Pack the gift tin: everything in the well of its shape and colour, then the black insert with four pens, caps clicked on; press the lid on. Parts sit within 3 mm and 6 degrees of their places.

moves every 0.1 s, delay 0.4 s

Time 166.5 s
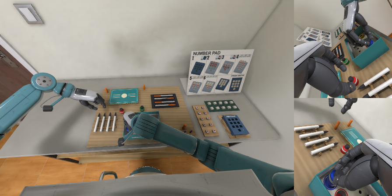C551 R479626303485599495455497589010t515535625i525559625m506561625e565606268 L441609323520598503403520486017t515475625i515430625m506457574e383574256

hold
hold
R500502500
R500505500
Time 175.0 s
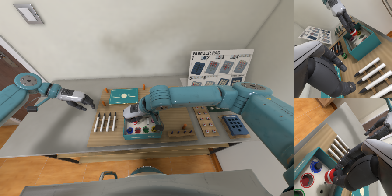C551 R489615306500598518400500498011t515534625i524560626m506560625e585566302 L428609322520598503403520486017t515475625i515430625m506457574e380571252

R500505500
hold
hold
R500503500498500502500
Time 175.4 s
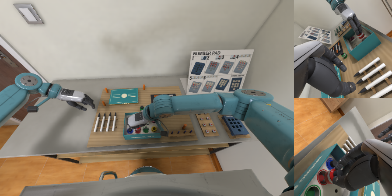C551 R491625304499598518400501493010t515535624i524560626m506560625e587570300 L428609322520598503403520486017t515475625i515430625m506457574e380571252

R500506500497500504500
R500508500497500504500
R500508500498500503500
R500505500
hold
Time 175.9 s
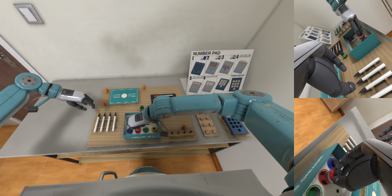C551 R491626304498599516400499493010t515535624i524560626m506560625e588571299 L428609322520598503403520486017t515475625i515430625m506457574e380571252

hold
R500502500
R500505500
R500508500
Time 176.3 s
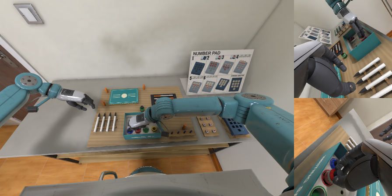C551 R491629304494599514400495493010t515535624i524560626m506560625e588572298 L428609322520598503403520486017t515475625i515430625m506457574e380571252

R500509500
R500510500
R500510500
R500506500
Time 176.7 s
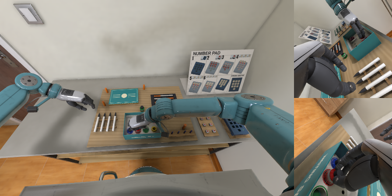C551 R491631304494599514400495493010t515535624i524560626m506560625e588573297 L428609322520598503403520486017t515475625i515430625m506457574e380571252

hold
hold
Rt500510497i499494498m500496499
Rt500503499i500498499m500499499
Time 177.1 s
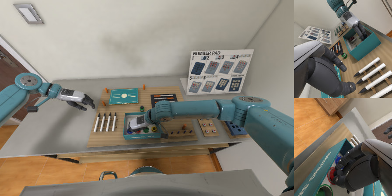C551 R491634304494599514400495493010t515535624i524560626m506560625e588575297 L428609322520598503403520486017t515475625i515430625m506457574e380571252

Rt500499500i500501500m500501500
Rt500499500i500502500
Rt500498500i500502500m500502500
Rt500498500i500502500m500502500
Rt500497500i500503500m500504500
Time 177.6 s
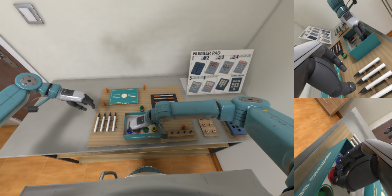C551 R491634304494599514400495493012t515534624i524561626m506561625e588575297 L428609322520598503403520486017t515475625i515430625m506457574e380571252

Rt501497500m500502500
hold
hold
hold
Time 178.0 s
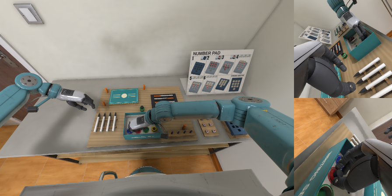C551 R491634304494599514400495493017t514531624i524563626m506563625e588575297 L428609322520598503403520486017t515475625i515430625m506457574e380571252

Rm501500500
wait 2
R500488500
R500476500
R500471500
R500474501t500497500i500502500m500502500
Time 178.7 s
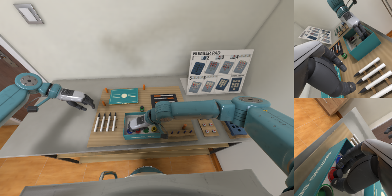C551 R491634304494599514400495493021t515529624i524565626m507565625e588575297 L428609322520598503403520486017t515475625i515430625m506457574e380571252

R501480509t500495500i500504500m500504500
R502487518500500499500
R503493530
R503497540501500498500e495485509
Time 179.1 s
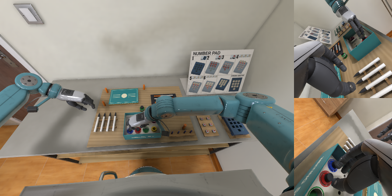C551 R491624305494599514400495493022t515529624i524566626m507565625e589570299 L428609322520598503403520486017t515475625i515430625m506457574e380571252

R504500546e493486509
R505500547502500498500
R505500546
R504500542502500499500
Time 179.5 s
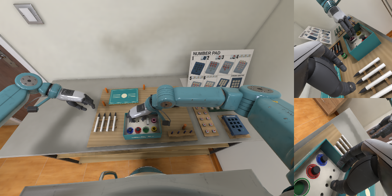C551 R492620316496599514400497493030t515524624i524569626m507569625e588564302 L428609322519598503403520486017t515475625i515430625m506457574e380571252

R503502532501500499500
R502504520501500499500
R502503510
hold
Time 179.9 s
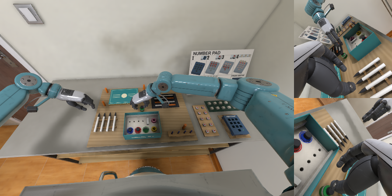C551 R494620336498599516400499493030t515524624i524569626m507569625e583561305 L428609322519598503403520486017t515475625i515430625m506457574e380571252

hold
hold
R500510500
R500519500
